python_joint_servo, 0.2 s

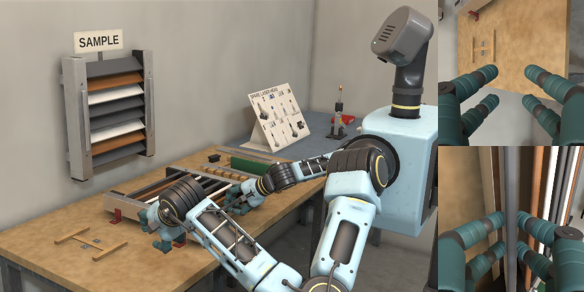R joints 49 33 -76 107 3 -74 78, 566 -86 61, 80 -1 -60, 60 0 80, 4, tips 19 -12 130, 19 8 130, -19 8 130, -19 -12 130. L joints -17 48 38 120 82 -76 -5, 458 385 190, 64 -40 -65, -71 -1 -70, 26, tips 19 21 131, 19 -21 131, -19 -21 131, -19 21 131. Torso joints 699. Base. Camera -210 1131 694, 54 -79 -29, -83 -56 1
right.servo_j([0.855, 0.576, -1.334, 1.863, 0.050, -1.289, 1.359])
right.gripper.move(0.004)
right.move_thumb(0.019, -0.012, 0.130)
right.move_index(0.019, 0.008, 0.130)
right.move_middle(-0.019, 0.008, 0.130)
right.move_ring(-0.019, -0.012, 0.130)
left.servo_j([-0.298, 0.839, 0.661, 2.087, 1.438, -1.324, -0.089])
left.gripper.move(0.026)
left.move_thumb(0.019, 0.021, 0.131)
left.move_index(0.019, -0.021, 0.131)
left.move_middle(-0.019, -0.021, 0.131)
left.move_ring(-0.019, 0.021, 0.131)
torso.move(0.699)
base.move(0.000, 0.000, 0.000)

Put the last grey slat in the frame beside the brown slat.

right.servo_j([0.852, 0.573, -1.335, 1.849, 0.046, -1.276, 1.359])
right.gripper.move(0.000)
right.move_thumb(0.019, 0.007, 0.120)
right.move_index(0.019, -0.016, 0.116)
right.move_middle(-0.019, -0.016, 0.115)
right.move_ring(-0.019, 0.018, 0.110)
left.move_thumb(0.019, 0.021, 0.132)
